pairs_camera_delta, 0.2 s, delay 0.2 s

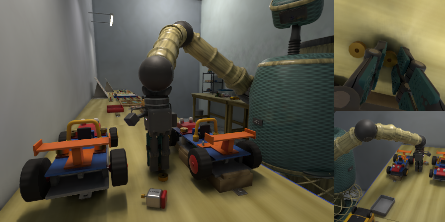R -24 135 485, 1 98 18, -30 -17 94, 20. Camera 246, 0 -98 -18

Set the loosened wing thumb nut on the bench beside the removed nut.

position x=+0 y=+3 z=+1 grip=-8
